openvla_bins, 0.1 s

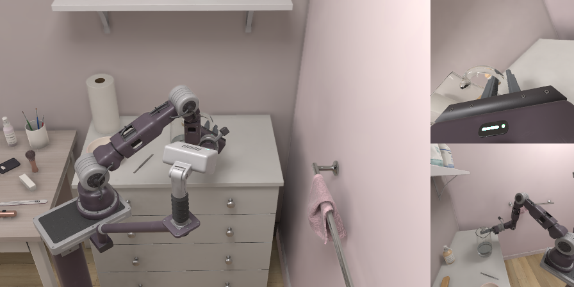R -16 -65 1790, 4 -42 90, 85 49 19, 23. Camera 1211, 1 -79 -62

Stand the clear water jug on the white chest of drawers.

132 127 129 128 131 130 0
